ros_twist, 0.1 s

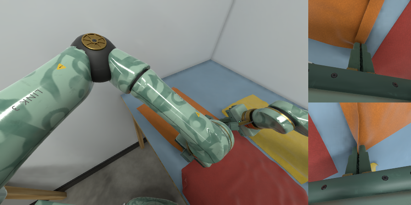R 482 -273 842, 44 25 -87, 67 56 50, 2. L 337 -101 848, 22 0 -98, -62 -77 -13, 2. Base. Head 6 49. Camera 179 7 1287, 66 7 -75, 10 -100 0

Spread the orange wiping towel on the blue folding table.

right_twist: {linear: {x: -0.005, y: -0.003, z: 0.005}, angular: {x: 0.00, y: 0.00, z: 0.00}}
right_gripper: {position: 0.000}
left_twist: {linear: {x: -0.005, y: -0.002, z: 0.006}, angular: {x: -0.08, y: -0.01, z: 0.26}}
left_gripper: {position: 0.000}
cmd_vel: {linear: {x: 0.000, y: 0.000}, angular: {z: 0.00}}
head: {pan: 0.00, tilt: 0.00}
